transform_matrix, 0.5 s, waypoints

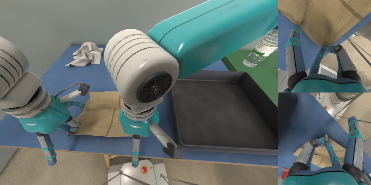R 248 -25 49, 0 0 -100, 26 97 0, 0, tips 0 -5 125, 76 0 122, 0 7 125, -76 0 122. L 283 166 47, 0 -1 -100, -25 -97 1, 0, tips 0 8 123, 75 0 122, 0 -4 124, -80 0 121. Base. Head -9 52. Camera 150 -11 343, 61 -9 -79, -15 -99 0
right matrix: -0.967 0.256 -0.003 0.248 0.256 0.967 0.004 -0.025 0.004 0.003 -1.000 0.049; gripper: 0.000; thumb: 0.000 -0.005 0.125; index: 0.076 0.000 0.122; middle: 0.000 0.007 0.125; ring: -0.076 0.000 0.122
left matrix: 0.967 -0.254 -0.004 0.283 -0.254 -0.967 -0.006 0.166 -0.002 0.006 -1.000 0.047; gripper: 0.000; thumb: 0.000 0.008 0.123; index: 0.075 0.000 0.122; middle: 0.000 -0.004 0.124; ring: -0.080 0.000 0.121
base: 0.000 0.000 0.000
head: -0.150 0.902

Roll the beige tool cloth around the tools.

right matrix: -0.976 0.219 -0.004 0.274 0.219 0.976 0.005 -0.031 0.005 0.004 -1.000 0.084; thumb: 0.000 0.011 0.114; middle: 0.000 -0.018 0.109
left matrix: 0.962 -0.273 -0.006 0.309 -0.273 -0.962 -0.007 0.162 -0.004 0.008 -1.000 0.082; thumb: 0.000 -0.006 0.114; middle: 0.000 0.017 0.108; ring: -0.084 0.000 0.118
